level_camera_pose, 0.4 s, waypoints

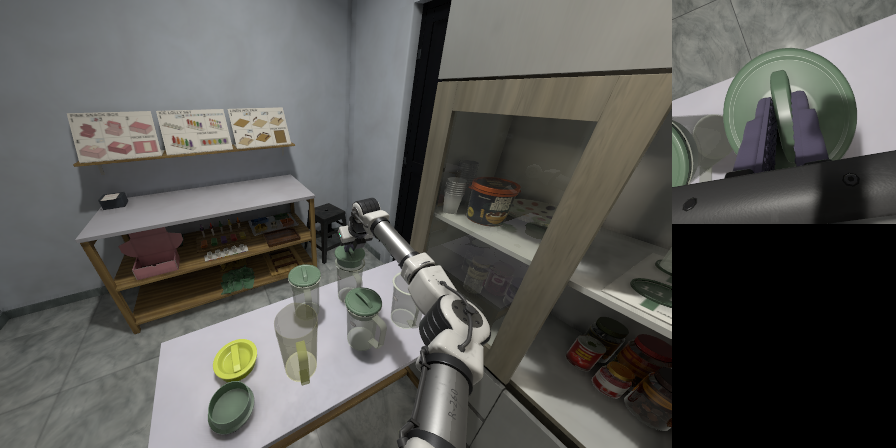R 49 491 724, -16 87 46, 94 1 33, 14. Base. Head 14 29. Camera 1472, 0 48 88, 100 0 0
R512623431484587546594501533014 B500500500 E500500

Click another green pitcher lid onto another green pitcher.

R513627431484587546594500533000
